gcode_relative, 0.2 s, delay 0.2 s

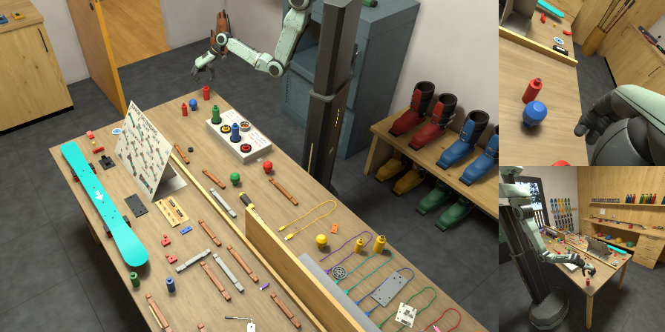R 593 126 962, -1 1 -100, 73 68 0, 56, tips 19 19 149, 31 93 150, 8 94 150, -13 48 79. Base. Camera -771 1651 2298, 40 -58 -71, -82 -57 0

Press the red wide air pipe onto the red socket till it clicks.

G91 G1 X1.0 Y-0.7 Z-2.6 A0.0 B0.0 C0.0 S55.9
